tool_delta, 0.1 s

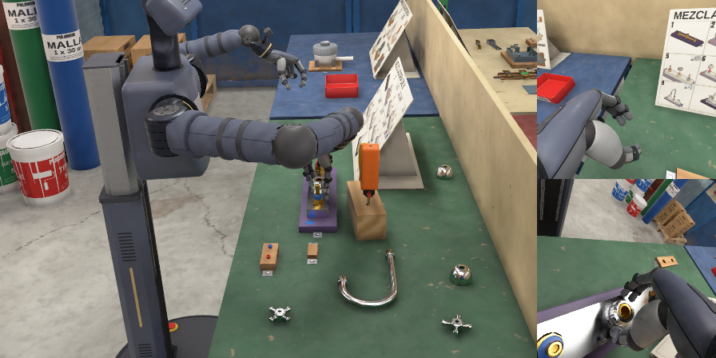R 93 773 1584, -1 100 0, -59 -1 81, 49, tips 15 15 124, 24 78 125, 6 79 125, -10 40 66, -21 39 59. L 52 664 2102, 25 87 -43, -86 0 -51, 38, tips 15 -21 124, 23 -74 125, 6 -73 126, -10 -41 66, -21 -39 60. Base. Camera 838, -2 43 90, 100 6 0

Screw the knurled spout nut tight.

R500500500500500500496t500503500i499499500m500499500r500500500l500500500 L500500500t501500500i500500500r500500499l501500499 B500500500
